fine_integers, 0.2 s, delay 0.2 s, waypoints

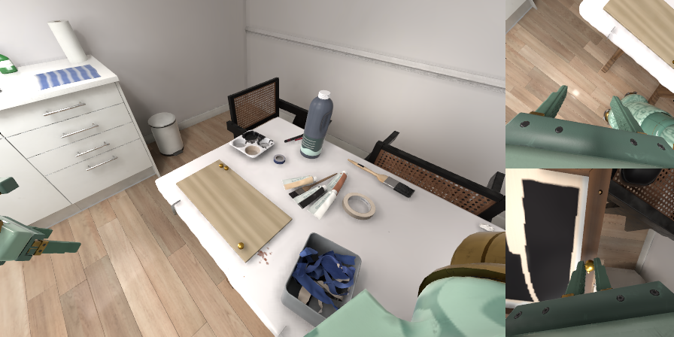R -409 -507 811, 2 -1 -100, -82 -57 -1, 17. L 538 234 939, 28 -31 -91, -76 -65 -1, 80. Base. Head -29 44. Camera 143 -40 1364, 63 -35 -69, -48 -88 0
-40940,-50653,81147,27784,-14590,364,1691,53798,23365,93885,26477,-12139,5827,7985,0,0,0,-4984,7640

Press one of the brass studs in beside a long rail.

-41609,-48351,80827,27787,-14593,364,33,53845,23384,93820,26475,-12135,5821,7985,-3,-15,2,-4986,7639
